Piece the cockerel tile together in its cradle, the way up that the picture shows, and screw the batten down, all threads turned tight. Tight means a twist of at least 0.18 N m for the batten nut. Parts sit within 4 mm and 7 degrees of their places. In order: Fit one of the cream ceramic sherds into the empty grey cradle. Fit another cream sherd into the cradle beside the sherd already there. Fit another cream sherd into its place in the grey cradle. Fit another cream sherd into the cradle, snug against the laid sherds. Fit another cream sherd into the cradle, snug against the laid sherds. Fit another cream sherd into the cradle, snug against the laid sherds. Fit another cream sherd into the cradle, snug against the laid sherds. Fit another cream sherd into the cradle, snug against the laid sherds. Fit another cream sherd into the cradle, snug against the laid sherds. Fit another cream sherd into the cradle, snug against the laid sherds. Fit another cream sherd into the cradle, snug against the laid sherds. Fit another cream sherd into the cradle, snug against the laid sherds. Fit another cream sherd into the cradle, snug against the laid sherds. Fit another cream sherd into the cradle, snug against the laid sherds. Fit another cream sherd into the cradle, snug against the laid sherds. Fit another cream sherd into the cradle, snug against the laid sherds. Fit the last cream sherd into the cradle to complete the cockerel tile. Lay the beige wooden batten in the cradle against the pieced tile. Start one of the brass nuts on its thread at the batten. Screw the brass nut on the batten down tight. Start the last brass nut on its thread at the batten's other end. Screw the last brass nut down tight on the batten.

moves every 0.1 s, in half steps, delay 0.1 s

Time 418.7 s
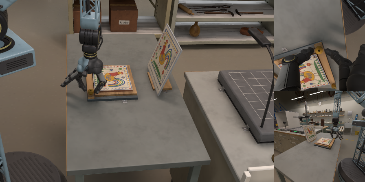C535 R462738583500600500400500503035t500469676i530625657m500528678r470625657e453553580

R500506500500436500500
hold
hold
hold
R499500503500500500500
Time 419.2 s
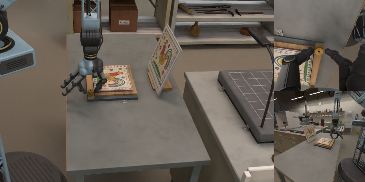C535 R462738583500600500403500475035t500469676i530625657m500528678r470625657e452554583

Rt500506500i500502498m500495500r500501499
hold
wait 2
Rt500503499
R499500498t500505499
Rt500506498
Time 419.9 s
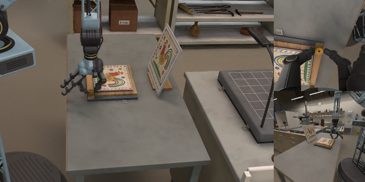C535 R463738583500600500403500474026t500474676i530627655m500524678r470626656e452554583

hold
Rt500506497m500499499
Rt500506497m500498499
Rt500506497m500497499
Rt500506498m500496499
Rm500495499
R499498498500526500500t500506499
R499498498500572500500t500506500
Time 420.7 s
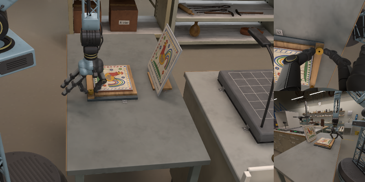C535 R463739583500600500402500482024t500475675i530627655m500523678r470626656e452554583

R499498498500604500500
R498500501500614500500
R498500501500614500500
R498500501500614500500
R498500501500612500500
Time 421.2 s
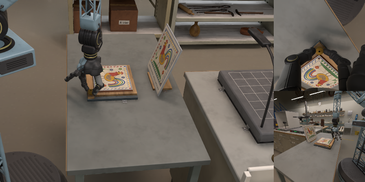C535 R463738583500600500435500576023t500476677i530627655m500523678r470626656e453554582

R498500501500612500500
R498500501501612502500
R498500501501612502500
R500500500500612500500
R498500501500612500500
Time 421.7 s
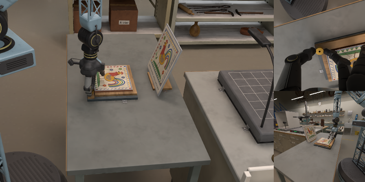C535 R462738583500600500537500593023t500477677i530627655m500523678r470626656e453554581

R498500501500612500500
R500500500500612500500
R500500500500612500500
R502500499500612500500
R502500499500612500500
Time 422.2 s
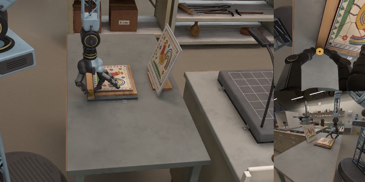C535 R462739583500600500599500511023t500477677i530627655m500523678r470626656e453554580

R500500500500612500500
R500500500500612500500
R502500499500612500500
R502500499500612500500
R500498500500614500500
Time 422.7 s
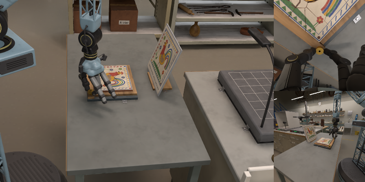C535 R462739583500600500557500418023t500477677i530627655m500523678r470626656e453554580

R499500498500614500500
R499500498500612500500
R499498498500586500500
R501500497500540500500
R501500497
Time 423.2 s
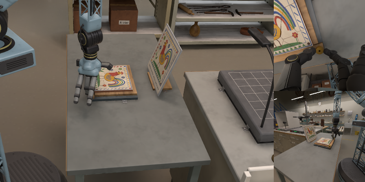C535 R462739583500600500476500403023t500476677i530627655m500523678r470626656e454554578

hold
hold
R499498498500496500500t500499500m500499500
R499496498500486500500t500499500m500499500
R502496499500446500500m500501500
R500494500500406500500
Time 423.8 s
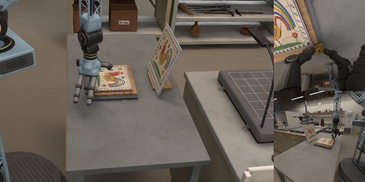C535 R463738583500600500494500400025t500474677i530627655m500523679r470626656e453553579

R498496501500388500500t500499500m500502500
R498498501500386500500m500502500
R500500500500388500500t500495500m500505500
R500500500500388500500t500494499i500499501r500499501
R500500500500388500500t500496499m500502500
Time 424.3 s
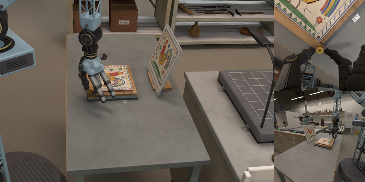C535 R462737583499600500585501447034t500471677i530626655m500528679r470626656e452553580

R500500500500388500500
R500500500502388499500i500499501
R499500498502388499500
R501500497500388500500
R500500500500390500500
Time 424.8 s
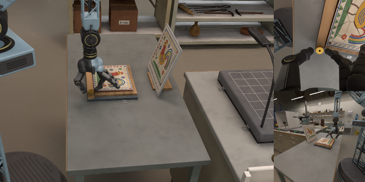C535 R462737583500600500586500550036t500469676i530625656m500529679r470625656e452553580

R500500500500390500500t500501500
R501500497500388500500
R500500500500388500500
R500500500500388500500
R500500500500388500500
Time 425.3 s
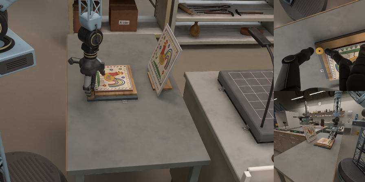C535 R462737583500600500497500600035t500470676i530625656m500529679r470625656e452553580

R500500500500390500500
R500500500500390500500
R500500500500388500500
R500500500500388500500
R501500502500388500500
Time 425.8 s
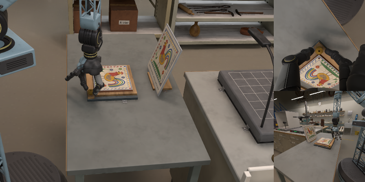C535 R462738583500600500410500544035t500470676i530625656m500529679r470625656e453553579

R501504502500388500500
R500508500500396500500
R500506500500436500500
hold
hold
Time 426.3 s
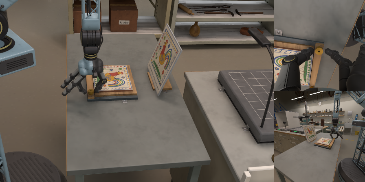C535 R462739583499600500404499474035t500470676i530625656m500529679r470625656e453554583

hold
hold
Rt500505500i500501499m500494500r500501499
hold
hold
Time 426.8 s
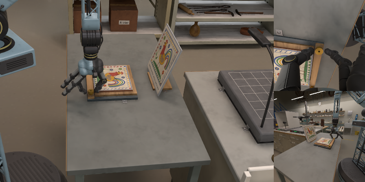C535 R463739583499600500403499475028t500473676i530626656m500525679r470625656e452554583

hold
Rt500503499
Rt500504499m500499499
Rt500506499m500498499
Rm500498498
Rt500506498m500497498
hold
Rm500496499
Rm500495500
R497498499500508500500t500504498
R497498499500548500500
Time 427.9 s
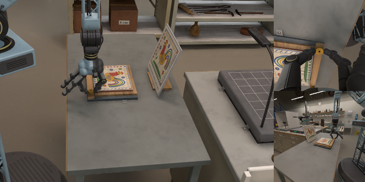C535 R463739583500600500403500477024t500475676i530626656m500523678r470626656e452554583

R497500499500590500500
R499500498500610500500
R500500500500614500500
R500500500500614500500
R500500500500612500500
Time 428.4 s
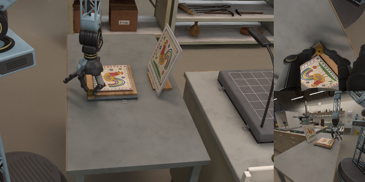C535 R463739583500600500427500569024t500475675i530626656m500523679r470626656e453554581

R500500500500612500500
R500500500500612500500
R498500501500612500500
R498500501500612500500
R500500500500612500500
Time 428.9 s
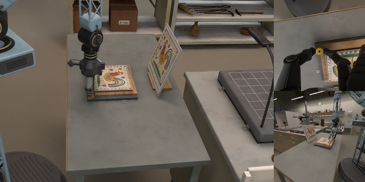C535 R462739583500600500526500596023t500476675i530626656m500523679r470626656e453554581

R500498500500612500500
R500498500500612500500
R499500498500612500500t500499501m500500499
R499500498500612500500t500498502
R500500500500612500500m500499498
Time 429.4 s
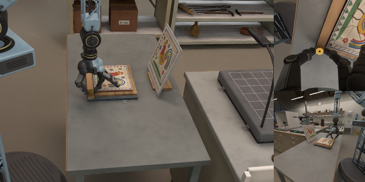C535 R462739583500600500598500522026t500475676i530626656m500524678r470626656e453554580

R500500500500612500500t500499502m500496498
R500500500500612500500t500501500m500495498
R500500500500612500500t500501499m500495499
R498500501500612500500m500495500
R498500501500612500500t500502498m500495501
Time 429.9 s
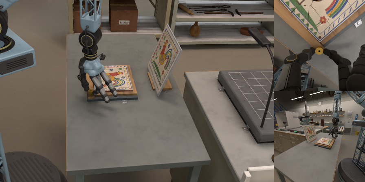C535 R463739583500600500565500424025t500474677i530626656m500523678r470626656e454554580

R500500500500612500500t500503498m500495502
R500500500500612500500t500503498
R499500503500604500500m500496499
R501500502500564500500t500504498m500497497
R502500499500522500500t500504499m500501498
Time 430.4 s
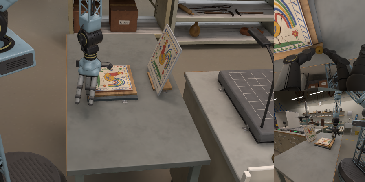C535 R462739583500600500478500402024t500475675i530626656m500523680r470626656e454554578

hold
hold
R502498499500496500500t500500501m500499499
R501496497500486500500m500499500
R499494498500448500500t500500499m500500501
R500494500500408500500t500500499m500501500
